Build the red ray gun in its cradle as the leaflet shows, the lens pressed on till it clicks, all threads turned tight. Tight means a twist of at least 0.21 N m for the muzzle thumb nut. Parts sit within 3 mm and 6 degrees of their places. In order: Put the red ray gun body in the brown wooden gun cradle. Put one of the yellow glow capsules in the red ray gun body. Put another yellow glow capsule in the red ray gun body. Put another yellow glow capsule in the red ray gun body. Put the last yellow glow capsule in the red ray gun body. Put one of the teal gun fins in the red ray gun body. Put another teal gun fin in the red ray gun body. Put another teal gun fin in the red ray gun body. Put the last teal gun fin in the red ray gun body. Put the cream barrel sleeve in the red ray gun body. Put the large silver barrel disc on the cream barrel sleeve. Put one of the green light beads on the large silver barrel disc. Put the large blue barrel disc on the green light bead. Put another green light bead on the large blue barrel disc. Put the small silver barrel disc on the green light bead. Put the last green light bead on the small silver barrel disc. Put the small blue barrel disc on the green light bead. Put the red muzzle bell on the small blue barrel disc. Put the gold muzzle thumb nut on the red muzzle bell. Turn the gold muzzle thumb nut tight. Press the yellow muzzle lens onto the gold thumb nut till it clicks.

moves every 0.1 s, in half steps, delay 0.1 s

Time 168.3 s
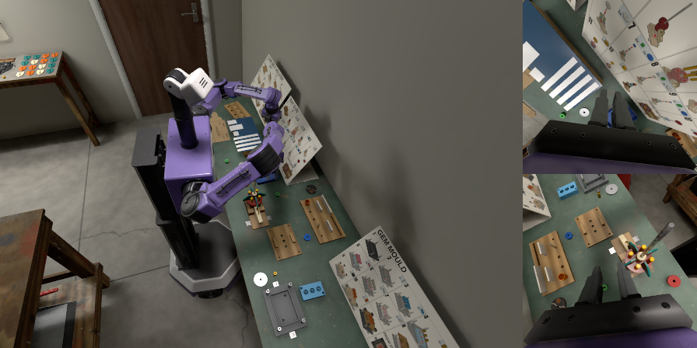C551 R521746438501581442400500497029e508664396 L520744526505599509585500448013e450712567

R513546388498488499500e525514406
R511548387498490499500e521518405
R511548387500490500500e514522404
R511548387500490500500e511524401
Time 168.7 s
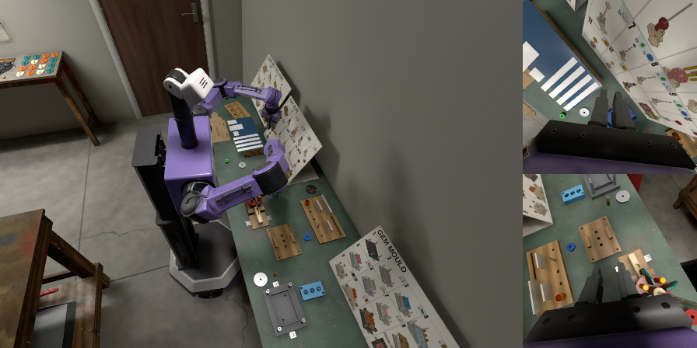C551 R524754418506581442401500490029e512666378 L520744526505600509585500448013e450712567

R511548387500488500500e505528400
R511548387498488499500e498532400
R511548387497488501500e490536397
R511548387497490501500e483542397
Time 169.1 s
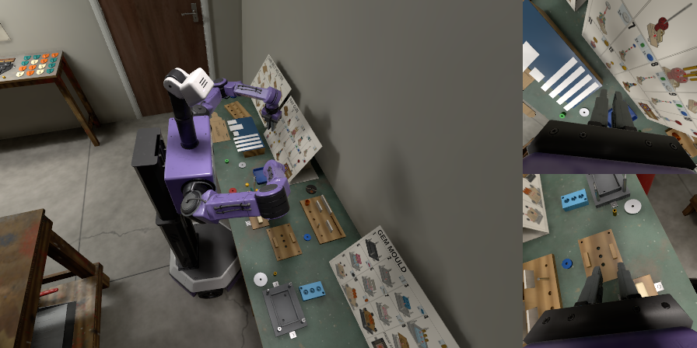C551 R526763397510581443402500483029e513671359 L520744526505599509585500448013e450712567

R513546388500490500500
R512544392500490500500
R509536415498492499500
R507526440498494499500
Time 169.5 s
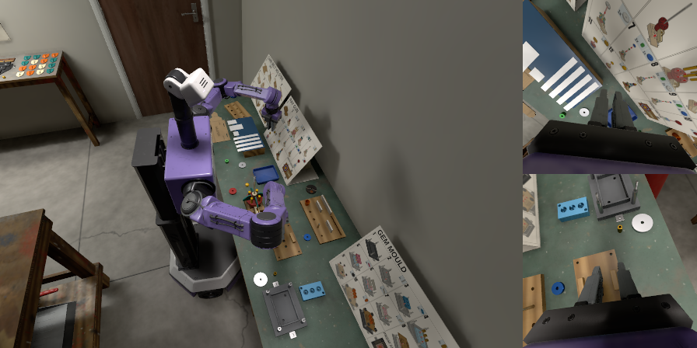C551 R528772376514581443403500476029e508679339 L520744526505599509585500448013e450712567

R504512469
hold
hold
hold
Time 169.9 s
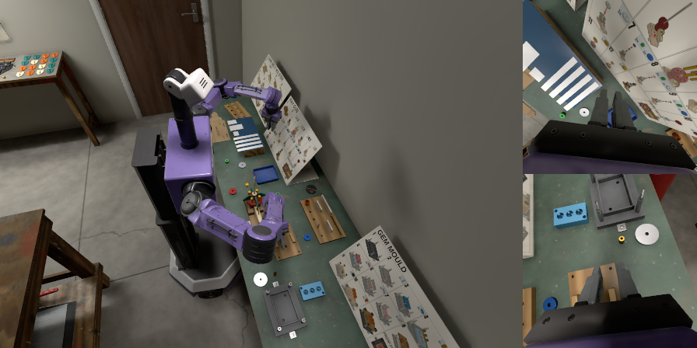C551 R528776368515581444404500473029e505682332 L520744526505599509585500448013e450712567

B500500499
B500500490
B500500473
R499500497 L501500498 B500500454
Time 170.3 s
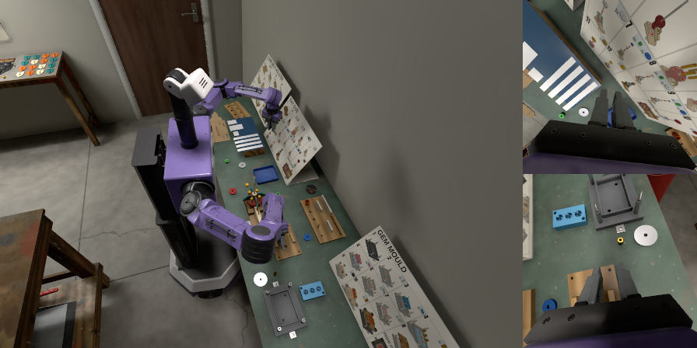C551 R527775366514581443403500475029e504682332 L522744525505599508584500446013e451712567

B500500442
L502498494 B500500437
B500500441
B500500452
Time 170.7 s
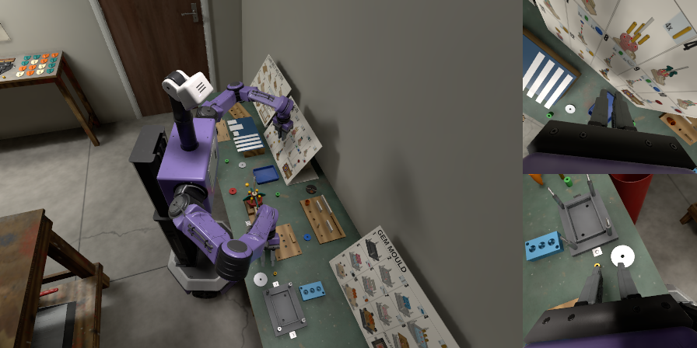C551 R514776349505581441400500492029e487682320 L536744506507599508574500433013e472712561

B500500469
L499502504 B500500487
R502500504 L498502506
Re501506498
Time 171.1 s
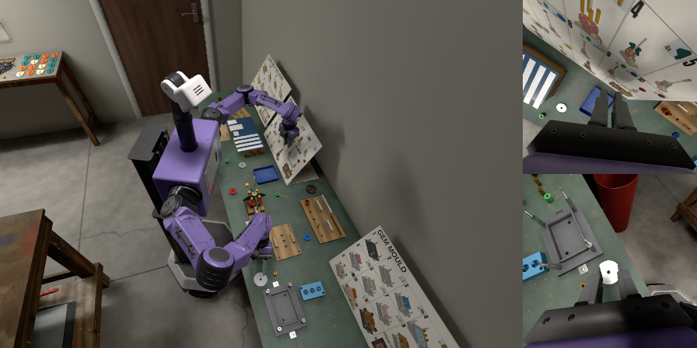C551 R507776342500581441400500500029e475682314 L541744497507599507569500427013e485712555

hold
hold
L499498497
R498500499
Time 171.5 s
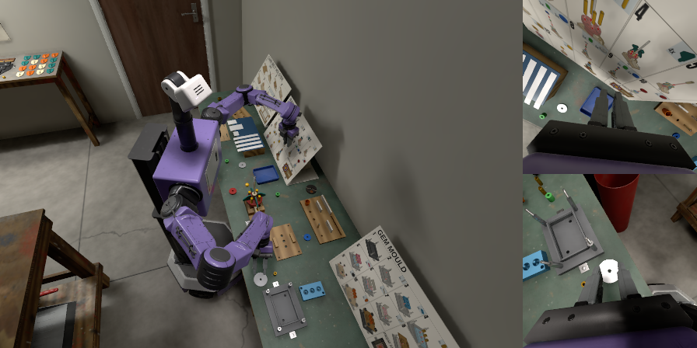C551 R508776343500581441400500499029e476683314 L541744498507599507569500428013e484712556

hold
hold
hold
R503514499500486500540
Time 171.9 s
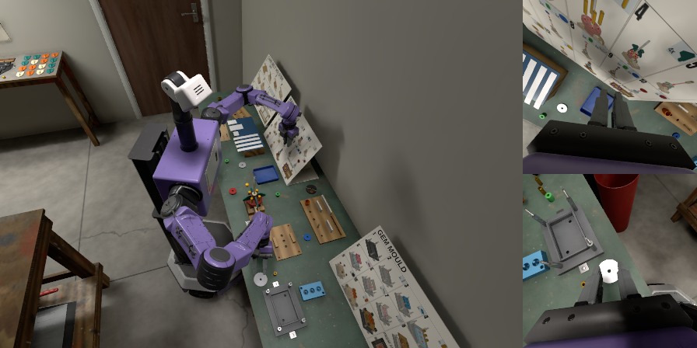C551 R508776343500581441400500499029e476683314 L541744498507599507569500428013e484712555

R504526501500472500540
R506536502500464500530
R506534502500464500500
R504524501500476500500
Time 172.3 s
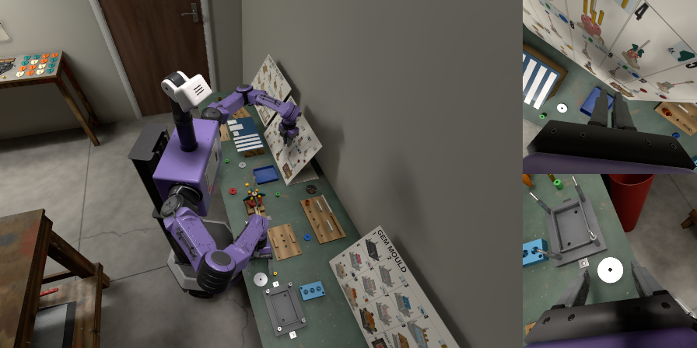C551 R509780343510581442401500483074e475686313 L541744498507599507569500428013e484712555

hold
hold
hold
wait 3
R502512494e493514488
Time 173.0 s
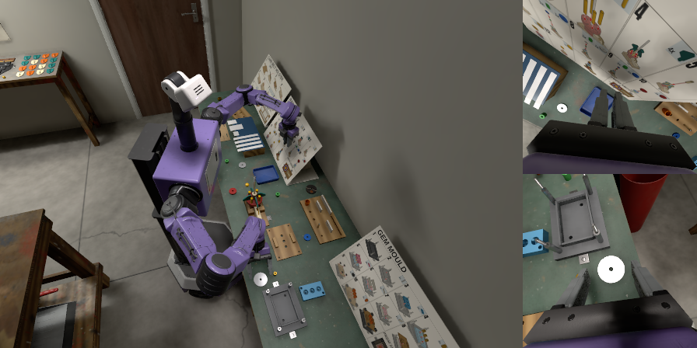C551 R509782343514581443403500476074e475688312 L541744498507599507569500428013e484712555

R502522487501500498500e492520490
R503532481e492522487
R505532479
R505524482
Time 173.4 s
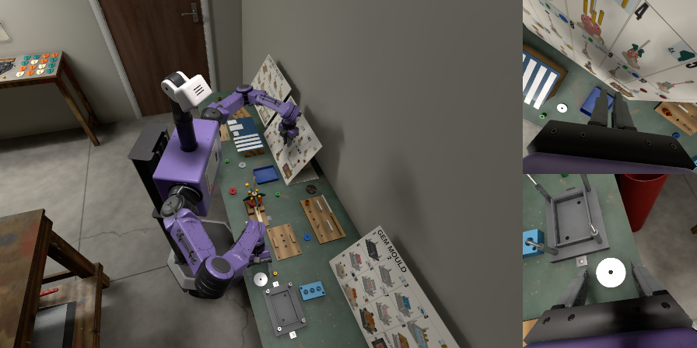C551 R510787340514581443403500476074e474692311 L541744498507599507569500428013e484712555

R503516488
R502508494
hold
hold
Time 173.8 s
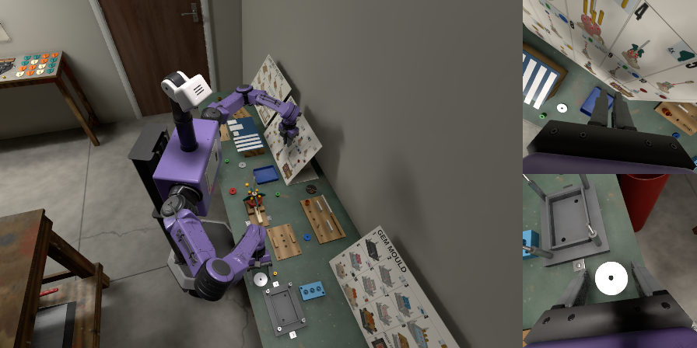C551 R510790339515581443403500476074e474693310 L541744498507599507569500428013e484712555

hold
R500500500500498500460
R500500500500498500460
R500500500500500500460
R500498500500500500490
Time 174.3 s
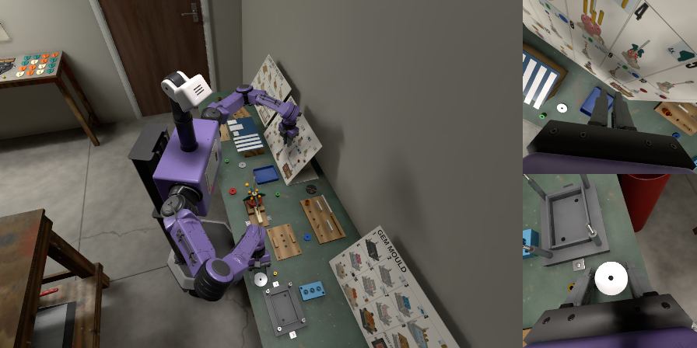C551 R510790339515581443403500475057e474693310 L541744498507599507569500428013e484712555

R500498500500500500490
R500498500500500500490
R500500500
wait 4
R498478503500502500500
R497454508500508500500
R494424527500528500500
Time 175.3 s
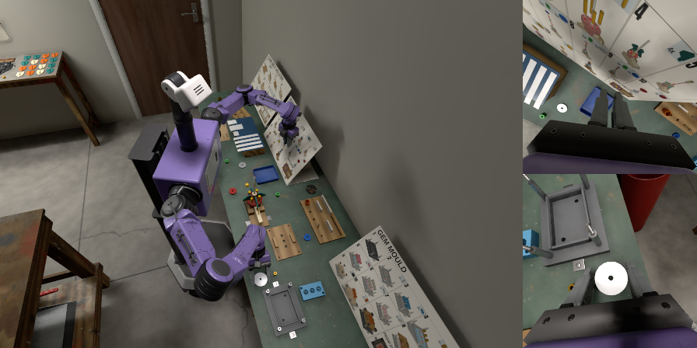C551 R510789339515581443403500475057e473693310 L541744498507599507569500428013e484712555

R488406547500550500500e530432545
R485396565499566502500e541418564
R485398576499572502500e539412575
R482404587499572502500e537412585
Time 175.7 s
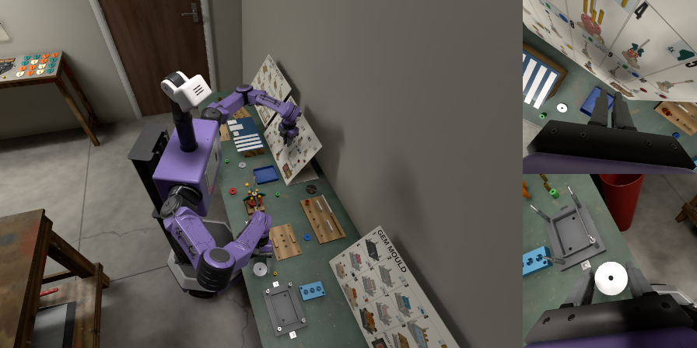C551 R508773346500581442400501501057e476681316 L541744498507599507569500428013e484712555

R480412598500572500500e531418591
R479422606502572501500e523428591
R480428612502574501500e514438589
R482428616502574501500e508444585
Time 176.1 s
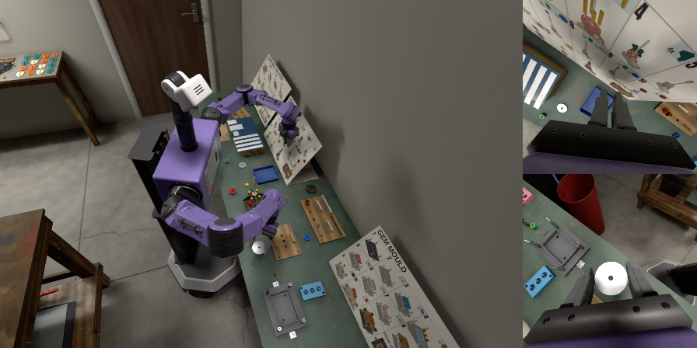C551 R505756363474581447411501545057e482666332 L541744498507599507569500428013e484712555

R483428619502574501500e501450578
R483430619502572501500e496456570
R483430619502572501500e489462563
R485430618500574500500e485466555
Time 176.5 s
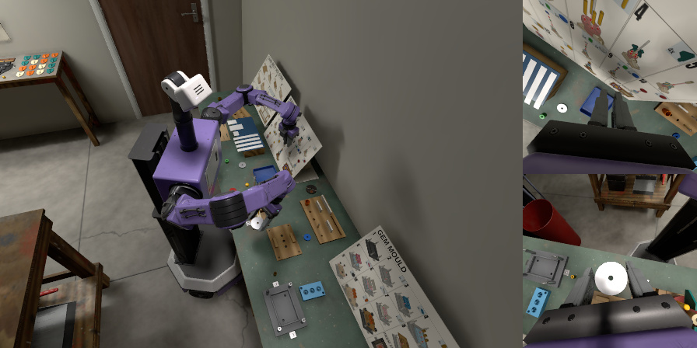C551 R502743384454581465440501580057e483656346 L541744498507599507569500428013e484712555

R487430619500574500500e482470548
R486432621502574501500e481472543
R487436619502572501500e480474537
R489458616502568501500e485482533
